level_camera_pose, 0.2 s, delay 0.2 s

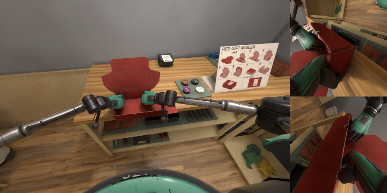R 21 527 428, 5 80 60, -100 -1 10, 0, tips 14 39 124, 21 51 124, 5 50 124, -12 48 120, -27 49 109. L -175 514 407, -28 66 70, -96 -26 -13, 4, tips 16 -38 122, 20 -58 123, 4 -56 123, -13 -59 121, -28 -61 109. Base. Head -9 47. Camera 546, 0 75 67, 100 0 0
R505632357505580560400499510000t500500500i500500500m500500500r500500500l500500500 L456629352472566570404474487004t500500500i500500500m500500500r500500500l500500500 B500500500 E500500

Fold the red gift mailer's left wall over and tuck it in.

R505635356505581559400500509000t507540478i498482491m500492495r500498499 L457629352484569571401490487000t504468482i500510496m500510495
